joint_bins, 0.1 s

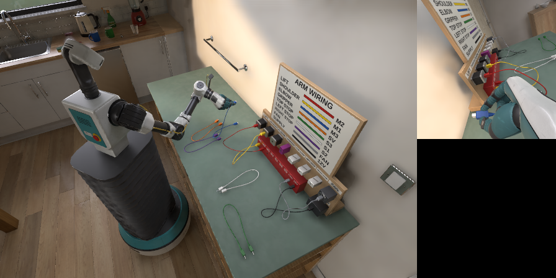R joints 36 5 75 -65 -96 145, 539 -450 207, 56 -69 -46, -77 -63 0, 0, tips 11 35 123, 17 56 125, 7 45 63, -10 42 56, -22 42 51. Torso joints 350. Base. Camera -481 -854 1039, 60 35 -72, 45 -89 -6

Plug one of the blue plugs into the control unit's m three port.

128 126 131 115 134 137 0 129 129 127 128 128 128 128 128 128 128 128 128 128 128 128 128 128 128 128
